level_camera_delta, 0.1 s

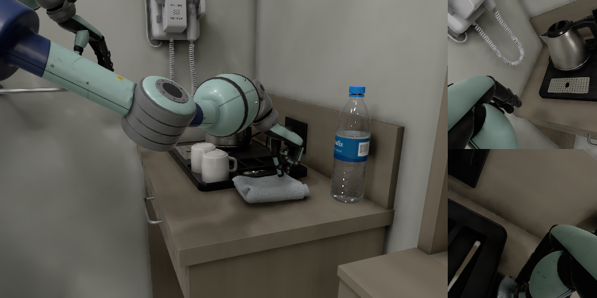R 153 296 834, -2 100 0, 99 2 17, 0, tips 15 39 125, 17 53 126, 6 45 63, -10 43 55. L -338 43 913, 0 100 0, -44 0 -90, 96, tips 15 12 123, 21 -106 124, 4 -106 125, -13 -107 122. Camera 1135, 0 27 96, 100 0 0

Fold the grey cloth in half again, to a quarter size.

R500500500500500500500t501510497i501492497m500500501r500500501 L500500500
